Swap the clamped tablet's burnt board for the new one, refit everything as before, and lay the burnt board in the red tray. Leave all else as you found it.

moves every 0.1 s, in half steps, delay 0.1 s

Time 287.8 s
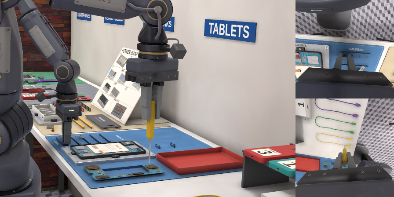C511 R509561514500600500423500436015e432492504 L442612638500600501458499591015e394492647

hold
L498500501500500500497
hold
hold
L498500501500500500497
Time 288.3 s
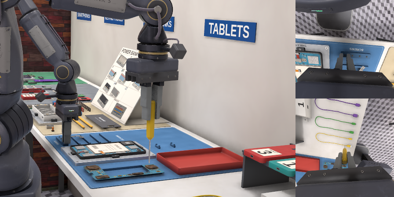C511 R509561513500600500423500436015e432492504 L442612638500600500458499591011e394492647

hold
L498500501500500500497
hold
hold
hold
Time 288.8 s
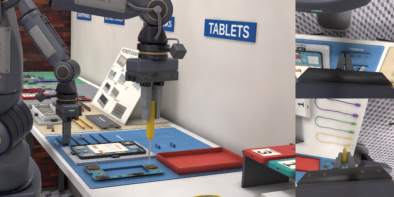C511 R509561513500600500423500436015e432492504 L442612638500600500458499591004e394492647

hold
L498500501502500499507
hold
hold
hold
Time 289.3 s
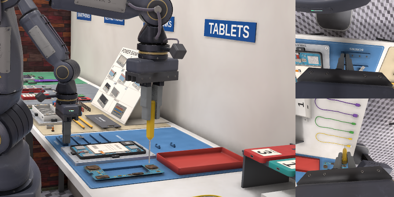C511 R509561513500600500423500436015e432492504 L442612638500600501458499591004e394492647

hold
hold
hold
L496498501
L496494501
L497492499
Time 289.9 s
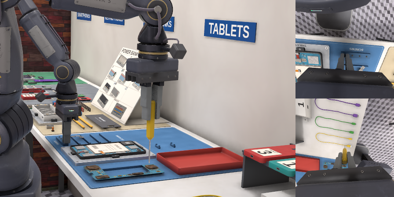C511 R509561514500600500423500436015e432492504 L442612638500600501458499591004e393492647

L497488499
L499476498
L504468492
L516472473
L531484452
